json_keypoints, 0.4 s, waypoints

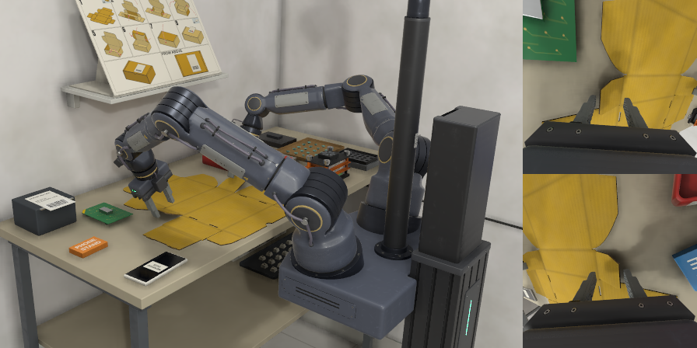R 598 -173 898, 0 42 -91, 1 -91 -42, 50. L 595 142 898, 0 -42 -91, 1 -91 42, 50. Base. Camera -617 1252 1604, 58 -74 -35, -78 -62 2
{"right": {"points": [598.4, -223.9, 1006.3, 597.8, -141.2, 912.5, 598.3, -204.6, 882.8]}, "left": {"points": [594.5, 192.6, 1006.8, 594.9, 110.1, 912.9, 594.4, 173.8, 883.2]}, "base": [0.0, 0.0, 0.000]}

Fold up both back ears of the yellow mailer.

{"right": {"points": [598.1, -206.4, 1015.9, 597.6, -123.8, 922.1, 598.0, -187.2, 892.4]}, "left": {"points": [594.3, 175.5, 1016.6, 594.8, 93.0, 922.6, 594.3, 156.8, 892.9]}, "base": [0.0, -0.1, 0.000]}
